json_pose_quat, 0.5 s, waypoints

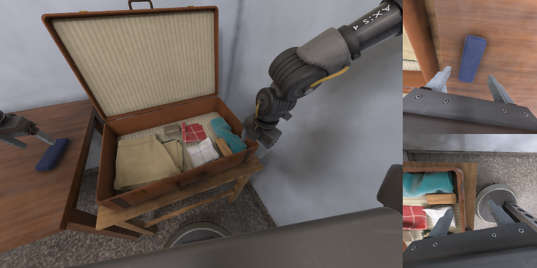R 394 -246 187, 0 1 -100, -90 -43 0, 81. L 516 544 207, 14 0 -99, -4 100 0, 85. Base. Head -9 49. Camera 128 -12 602, 65 -10 -75, -15 -99 0
{"right": {"position": [0.394, -0.246, 0.187], "rotation": [0.002, -0.844, 0.536, 0.004], "gripper": 0.081}, "left": {"position": [0.516, 0.544, 0.207], "rotation": [0.072, -0.020, 0.997, 0.001], "gripper": 0.085}, "base": [0.000, 0.000, 0.000], "head": [-0.150, 0.851]}

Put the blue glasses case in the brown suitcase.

{"left": {"position": [0.518, 0.544, 0.179], "rotation": [0.083, -0.020, 0.996, 0.001], "gripper": 0.076}}
